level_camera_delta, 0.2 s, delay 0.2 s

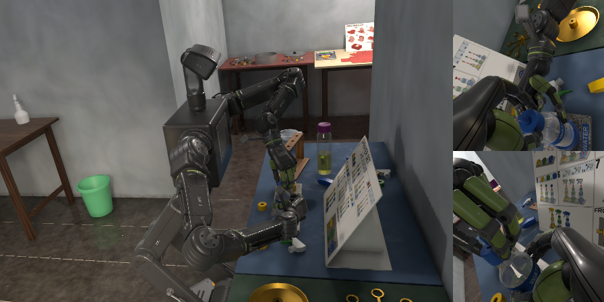R 125 733 1142, -36 35 87, 92 0 38, 47, tips 15 14 125, 24 76 125, 7 76 125, -10 43 56, -22 42 51. L 119 667 1148, 1 100 1, -42 -1 91, 27, tips 16 -26 124, 24 -68 125, 6 -69 124, -10 -40 58, -21 -40 52. Base. Camera 1642, -5 41 91, 99 11 0

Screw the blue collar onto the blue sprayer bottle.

R500500500500500500485t502526495i499487497m500489497r500500500l501499500 L501501499500569501485t502468488i498517495m500514495r499499499l500499499 B500500500
